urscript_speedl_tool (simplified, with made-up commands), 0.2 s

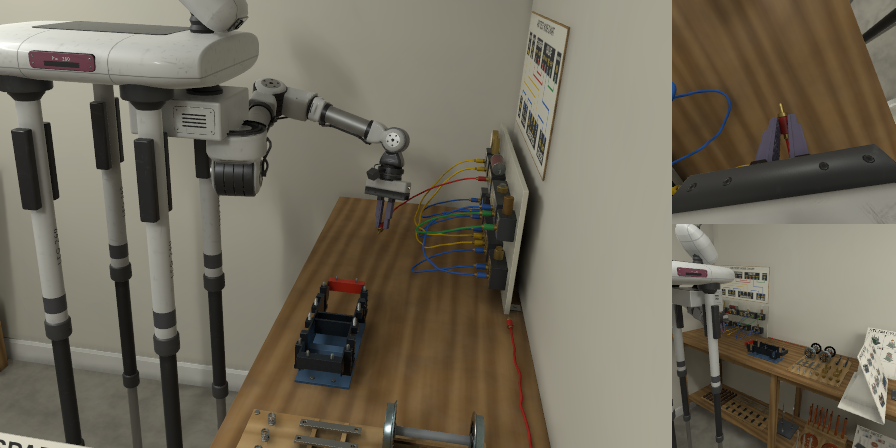R 148 618 1562, -10 97 -22, -91 0 41, 12. Base. Camera 717, 1 37 93, 100 -4 0

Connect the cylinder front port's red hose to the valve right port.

speedl(in_tool([0.006, -0.056, -0.100, 0.20, -0.28, -0.91]), a=5)
rq_move(254)
set_base([0.000, 0.000, 0.00])
